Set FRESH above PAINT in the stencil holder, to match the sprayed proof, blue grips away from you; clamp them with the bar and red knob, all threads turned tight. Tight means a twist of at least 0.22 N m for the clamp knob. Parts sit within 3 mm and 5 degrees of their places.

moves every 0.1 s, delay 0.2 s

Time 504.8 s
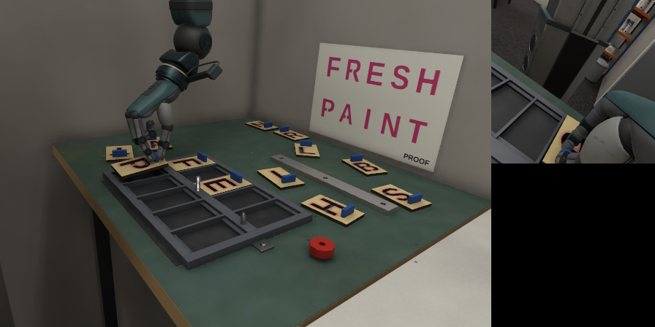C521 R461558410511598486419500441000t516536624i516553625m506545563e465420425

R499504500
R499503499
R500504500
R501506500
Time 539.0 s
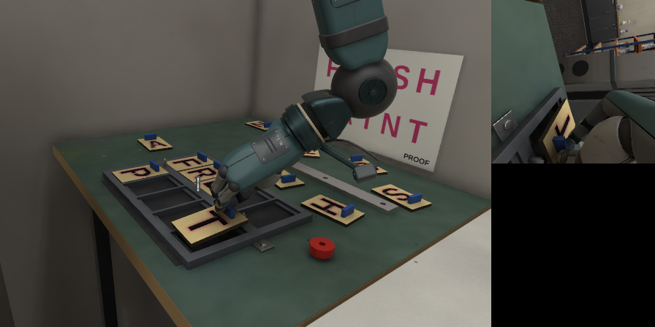C521 R496558363462579548421499439000t516539624i517556626m507545563e495436359

R499506500
R499505500
R499503499
R500504499
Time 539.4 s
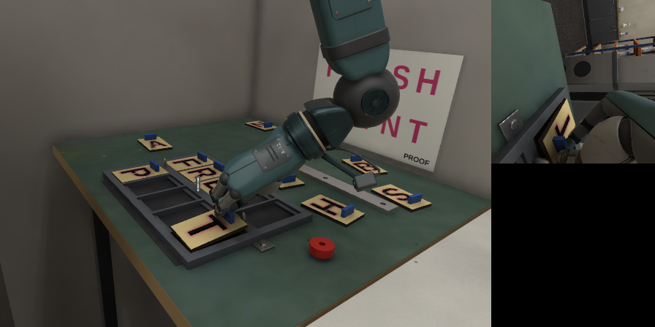C521 R496560363461578549421499439000t516539624i517556626m507545563e494439358

R501506500
R501505500
hold
R500501500
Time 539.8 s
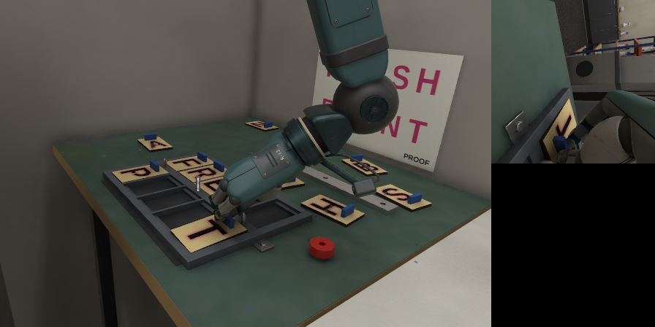C521 R496562362461578549421499439000t516539624i517556626m507545563e494441358

R500502501
hold
R499501501t501507498i501492497
Rt500502499i500497499
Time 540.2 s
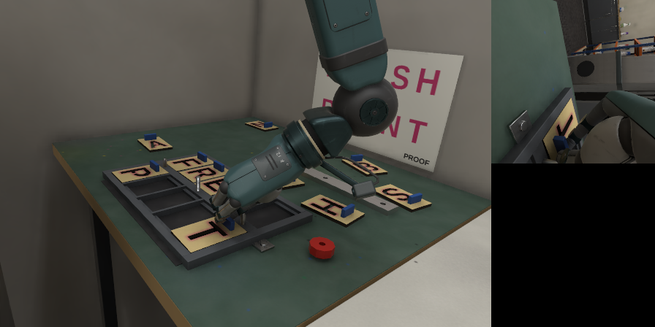C521 R496563363461578549421499439000t516539624i517556626m507545563e494442358

Rt500499500i500501500
Rt500497500i500503500
Rt500496500i500505500
hold
